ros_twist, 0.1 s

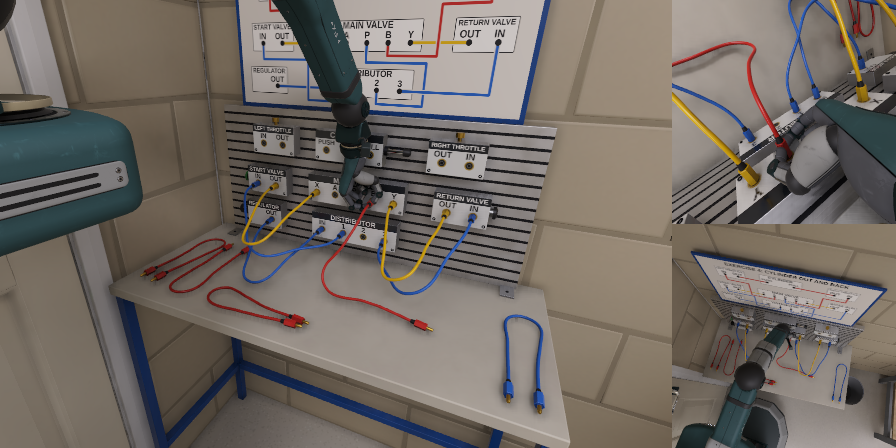R 705 -94 168, 43 -58 -69, -10 73 -68, 0, tips 21 37 105, 18 58 109, 6 45 62. Camera -59 -391 466, 81 43 -39, 47 -88 2

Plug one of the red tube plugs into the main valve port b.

twist: {linear: {x: -0.016, y: 0.006, z: 0.000}, angular: {x: 0.00, y: 0.00, z: 0.00}}
gripper: {position: 0.000}
thumb: {thumb_x: 0.000, thumb_y: -0.070, thumb_z: 0.040}
index: {index_x: -0.014, index_y: 0.080, index_z: 0.045}
middle: {middle_x: 0.000, middle_y: 0.000, middle_z: 0.000}
